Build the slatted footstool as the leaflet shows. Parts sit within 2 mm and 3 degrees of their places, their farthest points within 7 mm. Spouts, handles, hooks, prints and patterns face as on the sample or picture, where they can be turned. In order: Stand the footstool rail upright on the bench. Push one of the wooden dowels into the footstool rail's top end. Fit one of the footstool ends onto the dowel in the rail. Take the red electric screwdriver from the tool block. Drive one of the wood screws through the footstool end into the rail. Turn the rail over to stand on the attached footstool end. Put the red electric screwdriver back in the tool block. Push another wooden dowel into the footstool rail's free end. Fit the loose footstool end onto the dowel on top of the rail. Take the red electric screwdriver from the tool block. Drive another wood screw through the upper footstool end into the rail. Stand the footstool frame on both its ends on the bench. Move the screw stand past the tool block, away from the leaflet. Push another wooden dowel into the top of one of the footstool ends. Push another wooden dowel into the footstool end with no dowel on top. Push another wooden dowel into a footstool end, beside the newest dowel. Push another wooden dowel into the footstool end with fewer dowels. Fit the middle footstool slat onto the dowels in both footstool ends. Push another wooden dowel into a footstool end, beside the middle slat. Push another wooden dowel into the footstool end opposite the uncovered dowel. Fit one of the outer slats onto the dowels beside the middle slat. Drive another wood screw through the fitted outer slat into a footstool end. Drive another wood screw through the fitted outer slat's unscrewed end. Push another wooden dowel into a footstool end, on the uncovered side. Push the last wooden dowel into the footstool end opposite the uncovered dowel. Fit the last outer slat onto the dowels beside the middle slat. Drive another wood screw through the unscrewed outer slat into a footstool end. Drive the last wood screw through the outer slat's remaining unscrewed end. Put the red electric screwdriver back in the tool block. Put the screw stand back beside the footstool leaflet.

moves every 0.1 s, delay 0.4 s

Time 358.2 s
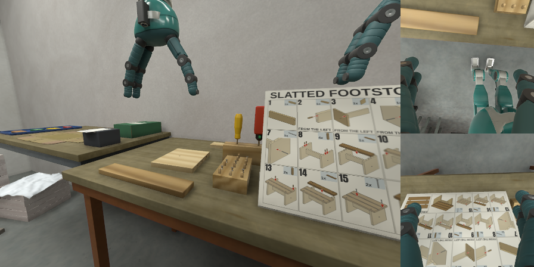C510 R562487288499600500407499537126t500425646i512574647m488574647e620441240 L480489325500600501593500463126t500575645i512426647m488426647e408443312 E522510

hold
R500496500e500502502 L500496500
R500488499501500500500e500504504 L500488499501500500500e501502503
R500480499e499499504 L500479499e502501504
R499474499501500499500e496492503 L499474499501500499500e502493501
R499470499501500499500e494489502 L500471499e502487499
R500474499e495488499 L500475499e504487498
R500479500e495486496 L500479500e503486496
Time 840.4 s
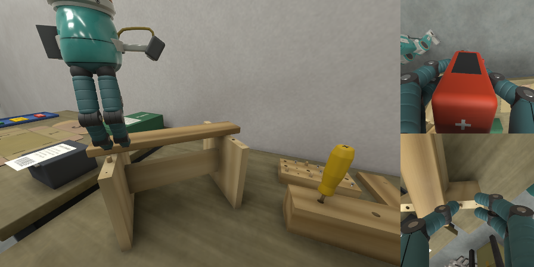C522 R470519300499600503534503406020t500480646i512518646m488517647e545458286 L369482240499600498416500554035t500525644i512473646m488473646e373446171 E500522

R550501521499508500500
R550500521499509500500
R550500520499509499500e535498492
R550500520499509499500e532497491
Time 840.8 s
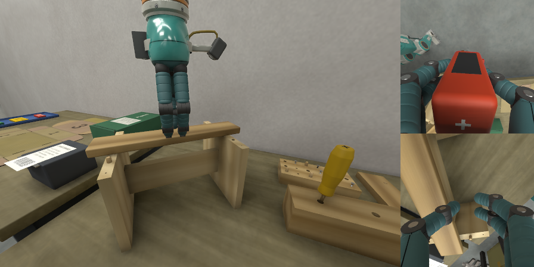C522 R491518309499600502521503402019t500481646i512518646m488517647e564457287 L369482240499600498416500554035t500525644i512473646m488473646e373446171 E500522

R550501521499509499500e530500490
R550501521499508500500e528501490
R550500521500508500500
R549501520500509499500
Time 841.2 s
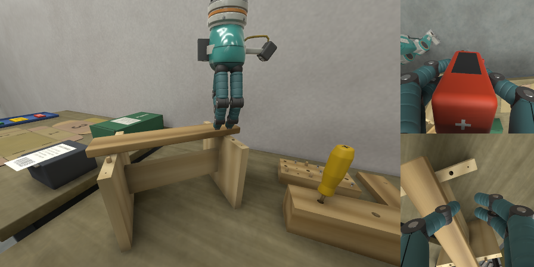C522 R513518318500600501509501400019t500481645i512518646m488517647e581457285 L369482240499600498416500554035t500525644i512473646m488473646e373446171 E500522

R549502520499509499500
R548509520499509499500
R546518519500509499500
R541527516500509499500e510511495
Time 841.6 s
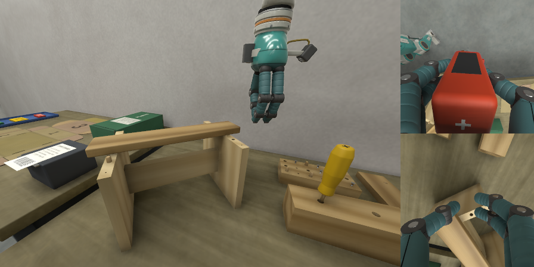C522 R535518327500600500496500400019t500481645i512518646m488517647e594457280 L369482240499600498416500554035t500525644i512473646m488473646e373446171 E500522

R537535514500509500500e506514497
R535538514500508500500e504518499
R535539514500508499500
R535540513500509499500
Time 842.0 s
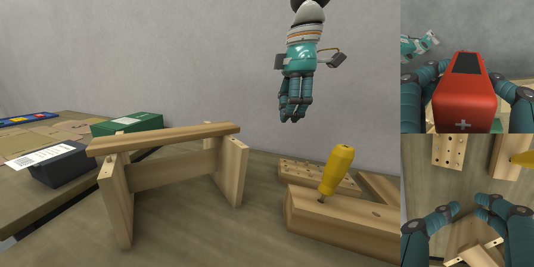C522 R556522336501600499482499402019t500481645i512518646m488517647e601460277 L369482240499600498416500554035t500525644i512473646m488473646e373446171 E500522

R534536513500508499500
R528531510500507499500
R520523508500505499500
R511512505
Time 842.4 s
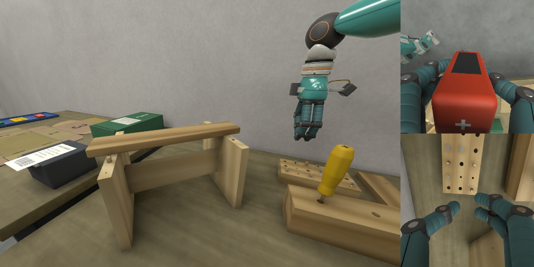C522 R572538342501600498469498405019t500481645i512518646m488517647e603468276 L369482240499600497416500554035t500525644i512473646m488473646e373446171 E500522

R503504501
hold
hold
R500506501501501501500
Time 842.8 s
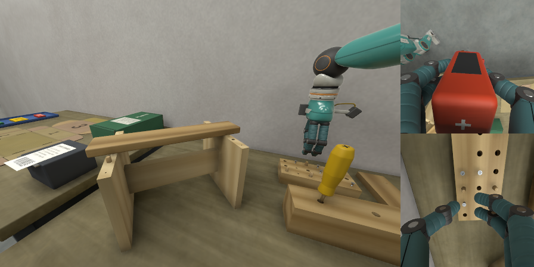C522 R584551347502600497459498409019t500481645i512518646m488517647e600476277 L369482240499600498416500554035t500525644i512473646m488473646e373446171 E500522

R500512502502501502500
R499516501
R499516501502500501500
R499514501
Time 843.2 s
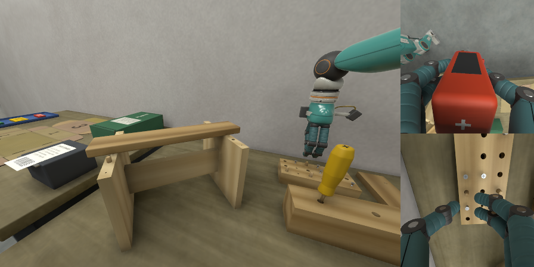C522 R585552347502600498459499409019t500481645i512518646m488517647e600477277 L369482240499600498416500554035t500525644i512473646m488473646e373446171 E500522

R500511500
R500508500
R500506500
R500503500
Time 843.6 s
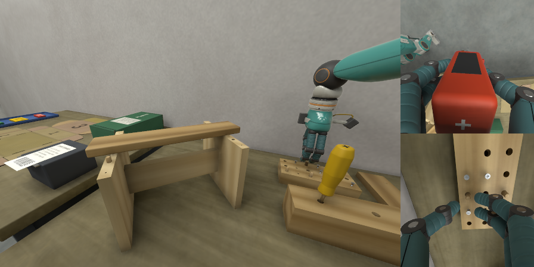C522 R584558348500600500458500409019t500481645i512518646m488517647e600480277 L369482240499600498416500554035t500525644i512473646m488473646e373446171 E500522

hold
Lm500539482
hold
hold
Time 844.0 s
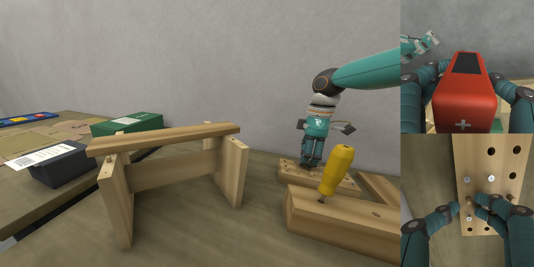C522 R584562348500600501458500409019t500481645i512518646m488517647e599482277 L369482240499600498416500554035t500525644i512473646m488473646e373446171 E500522

hold
Rt500505500i500496500m500496500
R500501499499500499500
Rt500505500i500496500m500496500
Rt500505500i500496500m500496500
Rt500505500i500496500m500496500
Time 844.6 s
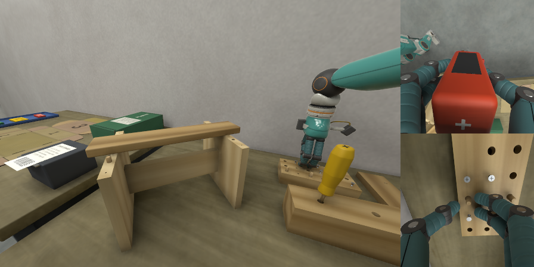C522 R584562348500600501458500409019t500481645i512518646m488517646e599483277 L369482240499600498416500554035t500525644i512473646m488473646e373446171 E500522

Rt500501500i500496500m500496500
Ri500496500m500496500
Rt500499499i500496500m500496500
Ri500496500m500496500
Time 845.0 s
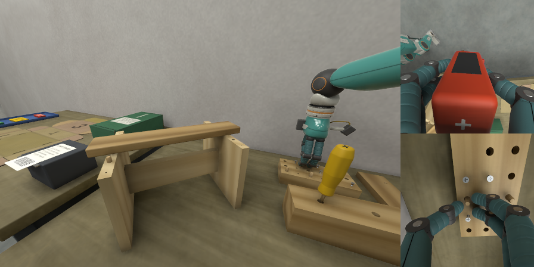C522 R584562348500600500458500409010t500487646i512514646m488514646e599483277 L369482240499600498416500554035t500525644i512473646m488473646e373446171 E500522

Ri500495500m500496500
Rm500496500
Rt500505499i500497499m500498499
Rt500509497i500494497m500496498
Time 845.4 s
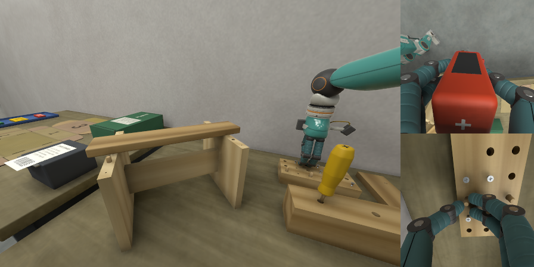C522 R584562348500600500458500409005t500487646i512510646m488510646e599483277 L369482240499600498416500554035t500525644i512473646m488473646e373446171 E500522

Rt500513494i500491495m500494496
Rt500510495
Rt500509496i500489495m500495498
Ri500488495
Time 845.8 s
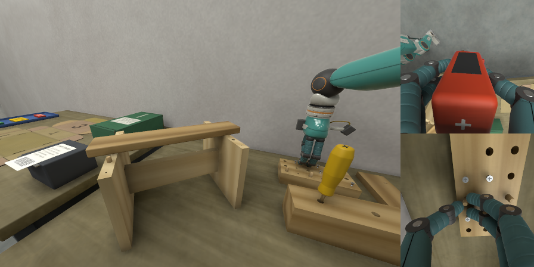C522 R584562347500600499458500409002t500487645i512507647m488505646e599483277 L369482240499600498416500554035t500525644i512473646m488473646e373446171 E500522

R500499500
R500496500
R500492501
R500485500e504488500
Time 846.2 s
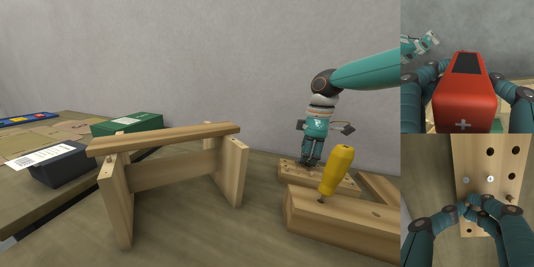C522 R584562348501600500458500409000t500491644i512507646m488501643e599483277 L369482240499600498416500554035t500525644i512473646m488473646e373446171 E500522

R499479500e506484499
R495471498500498500500e507482498
R489466495499495500500e507481497
R482460494499491500500e505478498
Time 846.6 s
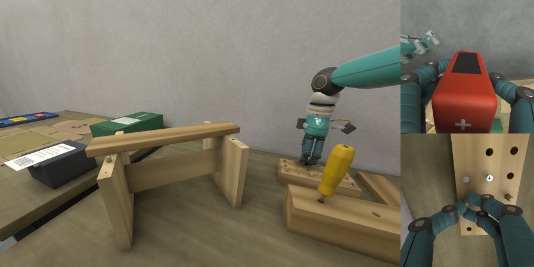C522 R584561348501600500458500409000t500491644i512507646m488500644e599482277 L369482240499600498416500554035t500525644i512473646m488473646e373446171 E500522

R475460491499488500500e502478499
R472459491499487500500e500478499
R472459491499487500500e497478500
R471462490498487500500
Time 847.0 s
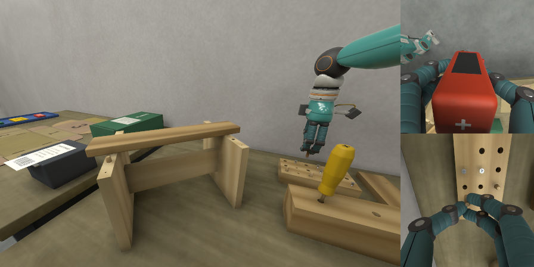C522 R582548347501600500462500408000t500491644i512507646m488500644e602474276 L369482240499600498416500554035t500525644i512473646m488473646e373446171 E500522

R469461490499486500500
R465470487499486500500
R459479485499486500500
R455489485498486500500
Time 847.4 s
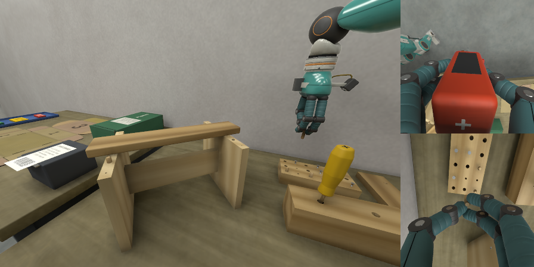C522 R570531343501600499479499402000t500491644i512507646m488500644e602465276 L369482240499600497416500554035t500525644i512473646m488473646e373446171 E500522

R453496485498486500500e480495510
R453500484499487500500e478496510
R452500484499487500500e476498510
R452499484499487500500
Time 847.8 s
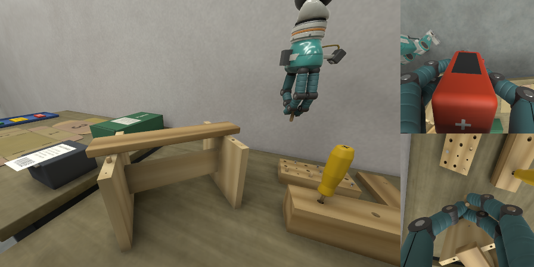C522 R555518337502600498500498400000t500491644i512507646m488500644e599458278 L369483240499600497416500554035t500525644i512473646m488473646e373446171 E500522

R455501484499488500500
R462499487499490500500
R471500490499492500500
R485501495499495501500
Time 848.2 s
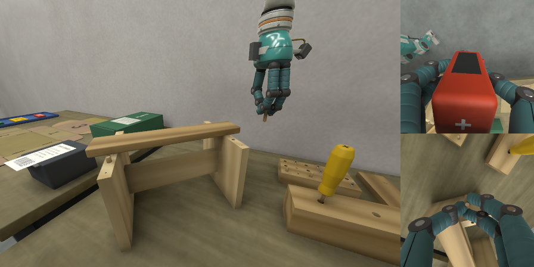C522 R534516330503600497521497402000t500491644i512507646m488500644e589457282 L369482240499600498416500554035t500525644i512473646m488473646e373446171 E500522

R496500499
R500500500
hold
R501501500t500508497i500487494
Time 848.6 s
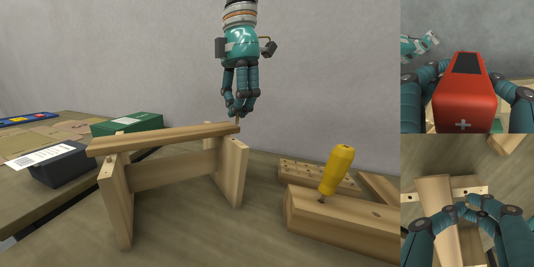C522 R518516324504600496536495407000t500491644i512507646m488500644e579457285 L369482240499600498416500554035t500525644i512473646m488473646e373446171 E500522

R502504501500500499500
R504509502500500498500
R504515503499500497500
R504517503498500497500
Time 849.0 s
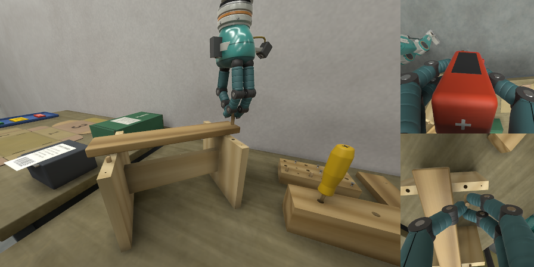C522 R516516324503600496537495407000t500491644i512507646m488500644e578458286 L369482240499600498416500554035t500525644i512473646m488473646e373446171 E500522

R502515501499500498500
R499511500
R498507499e497500500
R498504499
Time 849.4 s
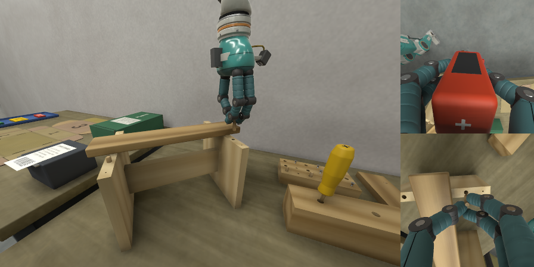C522 R518521325506600494537492407000t500491644i512507646m488500644e577459286 L369482240499600498416500554035t500525644i512473646m488473646e373446171 E500522

R499502500
hold
hold
hold
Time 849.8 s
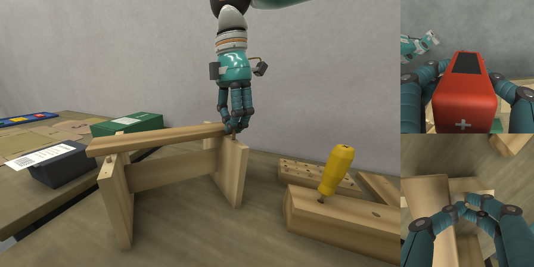C522 R518525325508600494537492407000t500491644i512507646m488500644e576462286 L369482240499600498416500554035t500525644i512473646m488473646e373446171 E500522

hold
hold
hold
R501502499
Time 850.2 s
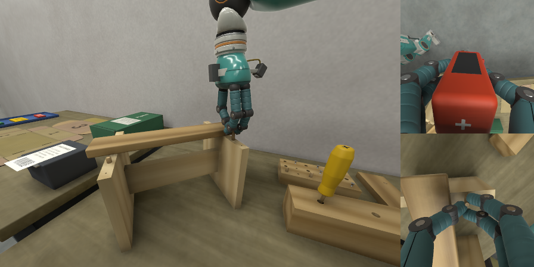C522 R517526325508600494537492407000t500491644i512507646m488500644e575462286 L369483240499600497416500554035t500525644i512473646m488473646e373446171 E500522

R501504499499500500500
R501506500
R500506500
hold
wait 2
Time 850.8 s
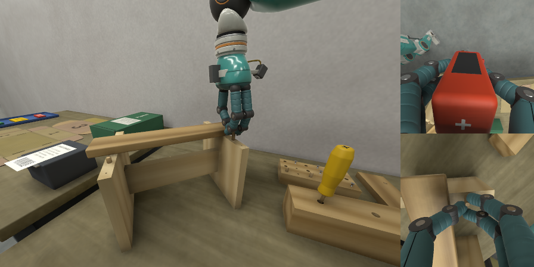C522 R518527325507600494537491408000t500491644i512507646m488501644e576462286 L369483240499600498416500554035t500525644i512473646m488473646e373446171 E500522

R500500500
hold
hold
hold
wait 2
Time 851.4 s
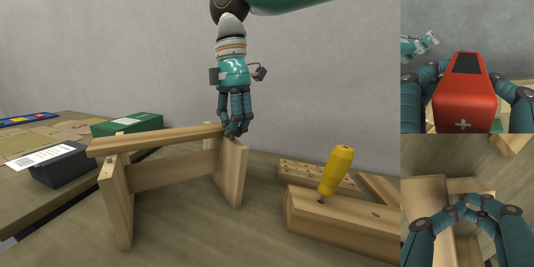C522 R518528325508599493537491408000t500491644i512507646m488501644e575463286 L369483240499600497416500554035t500525644i512473646m488473646e373446171 E500522

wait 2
Rt500505498i500490496m500498499
Rt500501500i500497499m500499500
Rt500499500i500501500m500501500
Rt500498500i500502500m500503500
Rt500497500i500503500m500504500
Rt500495500i500505500m500506501
Rt500491501i500509500m500512502
Rt500494501m500512502
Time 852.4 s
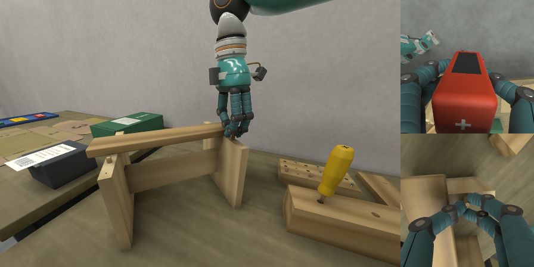C522 R518528325508599493537491408000t500490645i512509647m488501644e576463286 L369483240499600498416500554035t500525644i512473646m488473646e373446171 E500522

Rt500494501i500505500m500510502
Rt500495501m500506501
Rt500495501
R500501500
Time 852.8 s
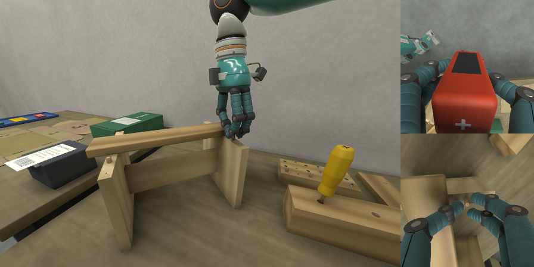C522 R518528324508599493537491408010t500485645i512515647m488509645e576463286 L369483240499600498416500554035t500525644i512473646m488473646e373446171 E500522

Rt500496501
R501501499
R501499499
R501496499
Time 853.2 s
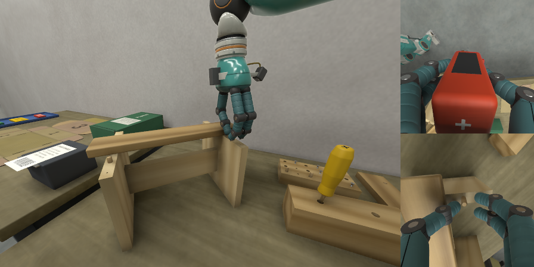C522 R518528324507599493537491408019t500482645i512518647m488517646e576463286 L369483240499600498416500554035t500525644i512473646m488473646e373446171 E500522

R500491500
R500488500t500501500
R501488499501500500500t500502500
R504493496503500502500
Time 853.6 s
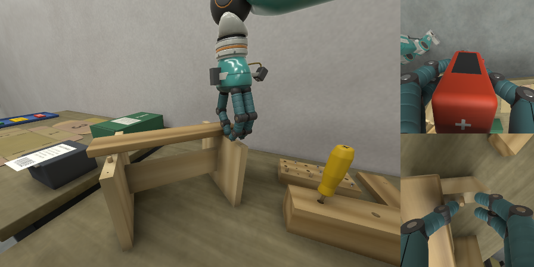C522 R518528324507599493537491408021t500479646i512518647m488517646e576463286 L369483240499600497416500554035t500525644i512473646m488473646e373446171 E500522

R506498494505500505500
R508501493506500506500
R507502493506500506500
R504501495
